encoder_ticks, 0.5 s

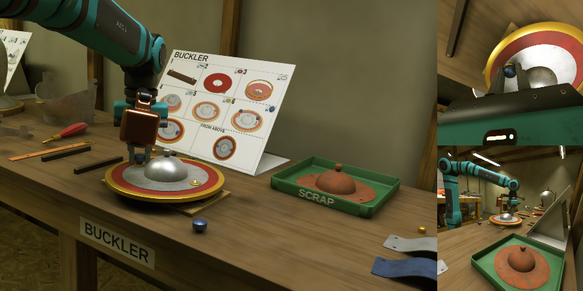R joints -42 -4 110 0 74 156, 463 364 55, 0 0 -100, 91 -40 0, 23. Camera 58 -403 342, 61 74 -28, 79 -61 7
1569,1999,3300,2049,2893,3823,23

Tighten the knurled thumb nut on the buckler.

1569,1998,3300,2050,2893,3350,35
